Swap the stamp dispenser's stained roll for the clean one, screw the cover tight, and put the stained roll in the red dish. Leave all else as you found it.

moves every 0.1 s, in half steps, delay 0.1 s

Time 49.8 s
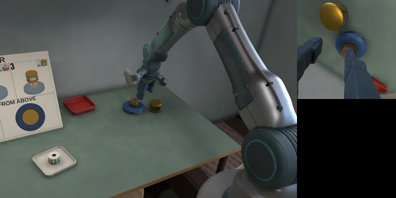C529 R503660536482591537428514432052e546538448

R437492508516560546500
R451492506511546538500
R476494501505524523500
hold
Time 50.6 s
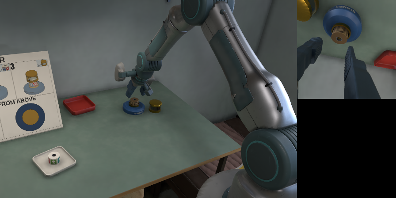C529 R495660537474584548411499454052e542538446

R504526502500502500500
R505538503501502498479
R506530501
R506510501
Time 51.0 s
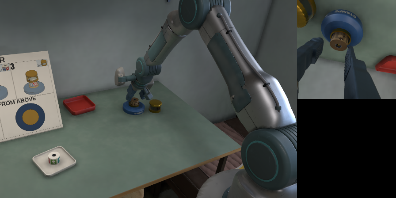C529 R496666538475584549411500455036e541542449

hold
hold
hold
R501500498498500499496
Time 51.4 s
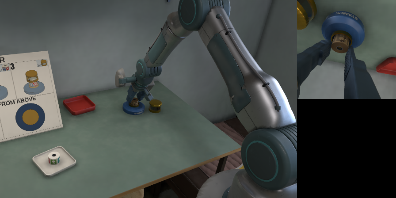C529 R496666538475584549411500455034e542542449

hold
R501500498500500500500
hold
hold
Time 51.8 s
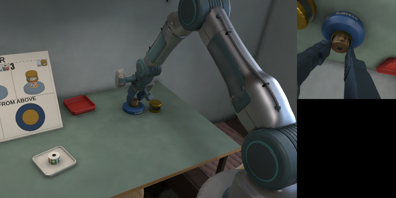C529 R496666538476584549411500455034e542542449

R501494498
R501486498
R501468498
R501452498
R496446495
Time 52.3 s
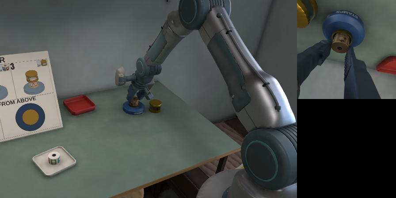C529 R496662538475584549411500455034e542539447

R486450493500498500500
R464474483500494500500
R441504475500490500500
R418534467500486500500
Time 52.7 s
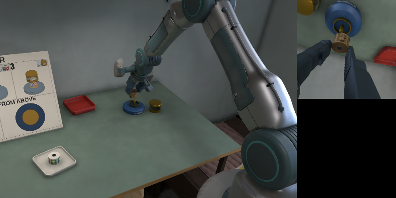C529 R491655536474584548412500452034e540537444

R406546462500484500500
R412552464500486500500
R429550470501490503500
R456546479500492503500
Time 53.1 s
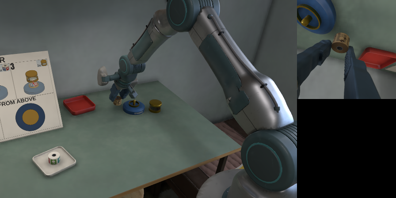C529 R472667529470584545417500444034e531545444

R478536487
R492520494
hold
hold
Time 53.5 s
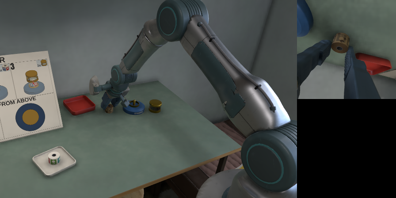C529 R469672528468584544419500442034e528549445

R501500498
R501500498500500500518
hold
hold
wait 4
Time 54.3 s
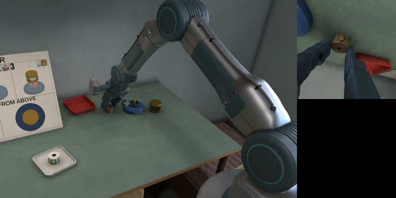C529 R469672528468584544419500442046e528549445

hold
hold
R501492498
R500484497
R497470493
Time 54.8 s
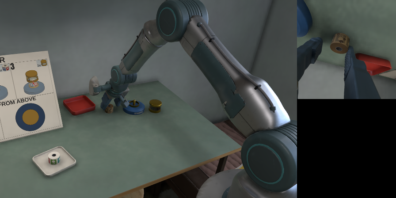C529 R469672528468584544419500442052e528549445

R493458485500498500500
R485458465500494500500
R477468439500492500500
R467480414500488500500
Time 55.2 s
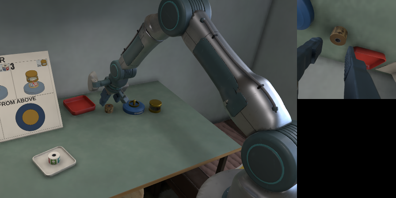C529 R467665523467584544420500440052e528542440

R460490394498484499500
R457498384498482499500
R457498381498482499500
R457498382500482500500
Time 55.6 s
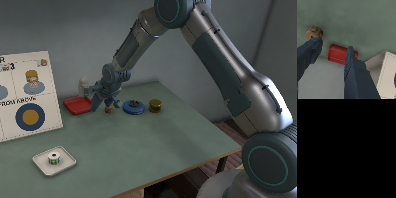C529 R458663499463584539428500431052e524535431

R456498383500482500500
R454498381499482499500
R455498379499480498500
R455498379499480498500
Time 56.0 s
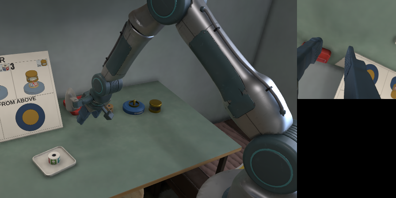C529 R450663479459584535436500423052e519531420

R454498379497478500500
R455498381498478501500
R456496381498478501500
R458498378500478500500
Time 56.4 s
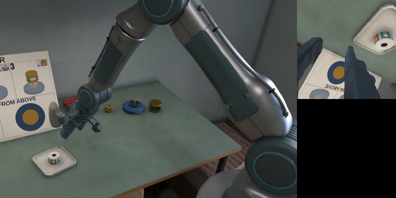C529 R441664455454585528449500414052e514528409

R460498387500480500500
R474498426498486501500
R489496470498494501500
R501496497
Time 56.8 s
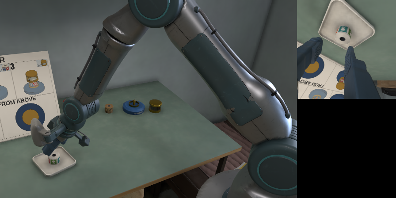C529 R434664437452585522459500409052e511528402

hold
R502498499
R502500499
R502504499
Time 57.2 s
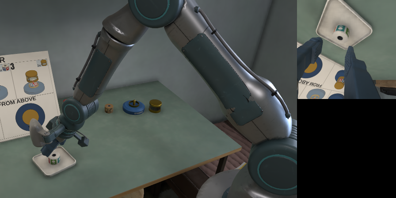C529 R434664437452585522459500409052e511528402

R503512501
R503520501
R503528503
R503528503500502500479
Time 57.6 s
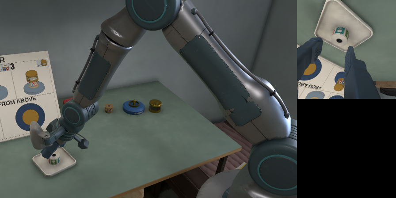C529 R434668437452585522459500409052e509531404

R505520502
R506506504
hold
hold
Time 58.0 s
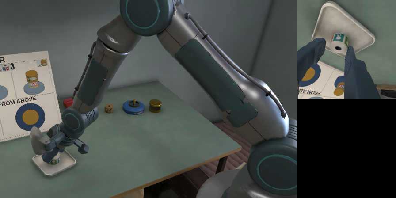C529 R435671438452585522458500409035e507533405

R502498499
R502498499500500500496
hold
hold
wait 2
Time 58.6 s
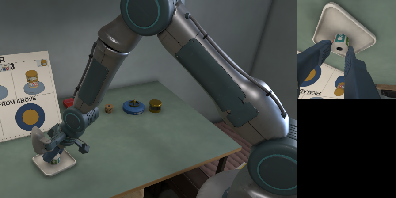C529 R434671438452585522458500409034e507533405

R504498500
hold
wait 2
R503492501
R503486501
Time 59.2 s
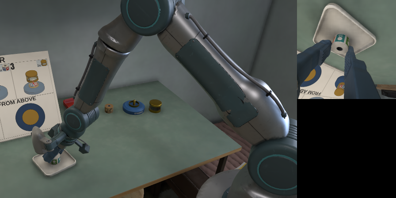C529 R435671439452585522458500409034e508533405

R507470506500502500500
R514460516500504500500
R528458542500510500500
R543470568500514500500
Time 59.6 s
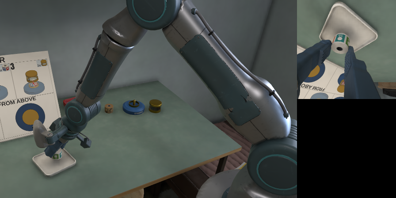C529 R437665442453585524455500411034e512528405

R557480590500518500500
R564488604500522500500
R571490611500524500500
R573490613501524502500
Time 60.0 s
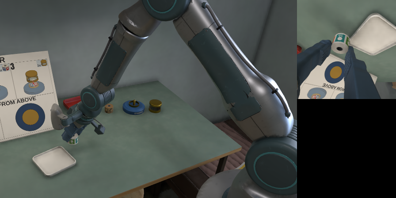C529 R449662462457585529443499418034e519527414

R573490612503524500500
R571490612502524499500
R572490612502522499500
R573490612500522500500
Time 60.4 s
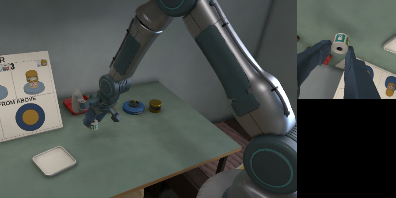C529 R463661485462585536431500428034e526527424

R573490613500522500500
R572490613500522500500
R574492613502520501500
R576492613502520501500
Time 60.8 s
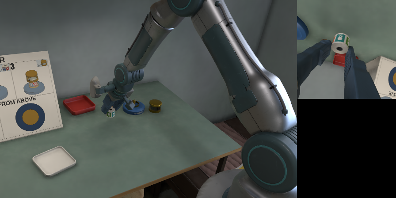C529 R479659510469585542419500441034e533530433

R575490612502520501500
R573488612500520500500
R573490611500518500500
R569490603503516499500
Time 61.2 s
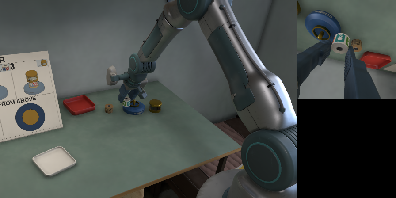C529 R491658530474585545413499451034e541534443

R546494566503510499500
hold
hold
hold
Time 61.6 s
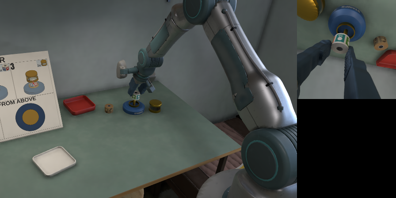C529 R497658538476585547411500455034e544537446

R499496497
hold
R499496497
R497496496
hold
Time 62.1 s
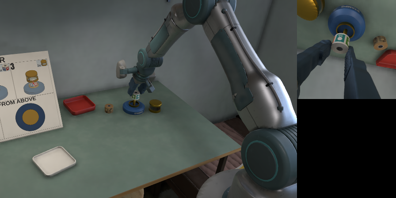C529 R497657538476585547411500455034e543537446

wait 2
R499498497
R499500497
R498504499
R500506500
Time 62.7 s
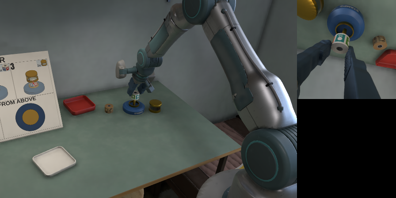C529 R496658538476585547411500455034e543537446

R500510500
R499514497
R499520497
R499522497
